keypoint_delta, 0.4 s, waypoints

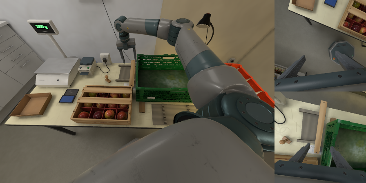R -60 473 646, 13 99 0, 99 -13 -2, 86. L -540 334 -28, 0 100 0, 88 0 48, 128. Base. Head -29 55. Camera 682, 0 82 58, 100 0 0

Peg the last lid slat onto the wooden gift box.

R490587500508503499507497499 L501500500499499500499500500 B500500500 E500499
